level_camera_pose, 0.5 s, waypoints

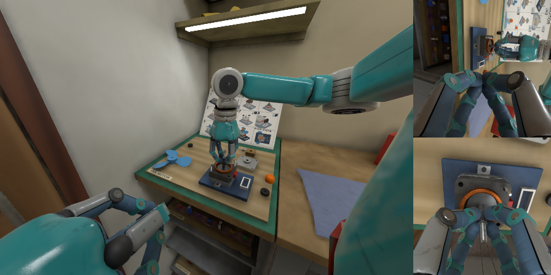R 53 230 356, 3 100 2, 39 1 -92, 10, tips 0 -11 123, 13 0 124, 0 12 123, -11 0 122. L -65 151 108, 22 46 86, -54 -67 50, 3, tips 0 8 122, 7 0 122, 0 -8 123, -7 0 122. Base. Head -44 24. Camera 1228, 0 41 91, 100 0 0
R513558339503600502539501408010t500500500i500500500m500500500r500500500 L484538277522546586446433550003t500500500i500500500m500500500r500500500 B500500500 E500500

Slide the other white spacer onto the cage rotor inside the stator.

R521545352504600501531499405024t500492500i506500500m500506500r493500500 L484538277522546586446433550000t500498499i497500498m500504498r503500498
